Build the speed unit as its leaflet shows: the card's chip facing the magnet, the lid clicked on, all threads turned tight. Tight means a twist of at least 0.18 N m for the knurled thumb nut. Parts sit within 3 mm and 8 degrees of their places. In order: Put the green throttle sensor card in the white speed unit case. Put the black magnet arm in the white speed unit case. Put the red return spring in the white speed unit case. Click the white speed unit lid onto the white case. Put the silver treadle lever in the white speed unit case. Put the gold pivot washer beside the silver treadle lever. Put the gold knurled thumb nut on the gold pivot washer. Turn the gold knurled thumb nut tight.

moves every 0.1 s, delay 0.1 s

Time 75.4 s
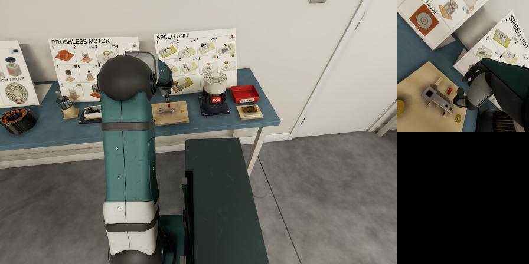C548 R465642435509600503486499599011t517529606i518565608m506544574e469548325 E408548

R499503505491498499500
hold
R500501501499500500500
hold
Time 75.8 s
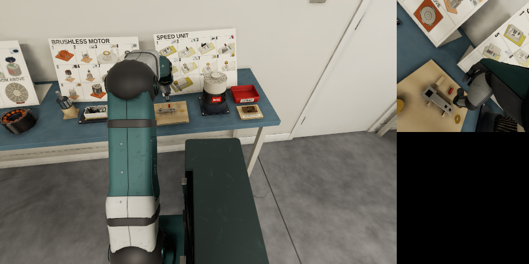C548 R465643436511599492484510598011t517529606i518565608m506544574e469553331 E408548

hold
R501509498
R502518496
R503523496500501500500
R503523497
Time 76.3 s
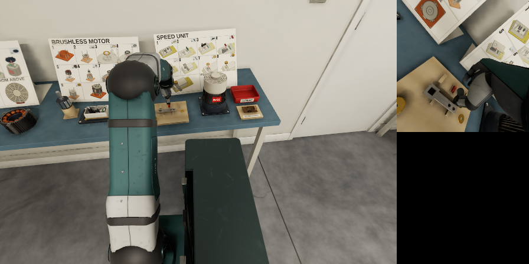C548 R465648435511599492484510598011t517529606i518565608m506544574e469554332 E408548

R502518498
R501511499
R500505499
hold
